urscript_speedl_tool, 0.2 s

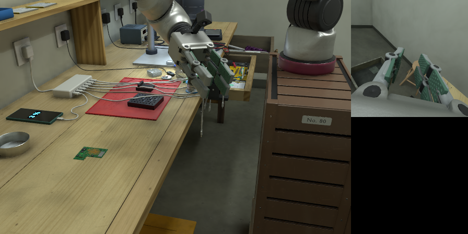R 72 235 637, 37 32 -87, -91 -6 -40, 35. Camera 469, -1 44 90, 100 2 0

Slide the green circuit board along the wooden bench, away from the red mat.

speedl(in_tool([-0.155, 0.159, -0.101, -0.45, -0.48, 0.29]), a=5)
rq_move(255)
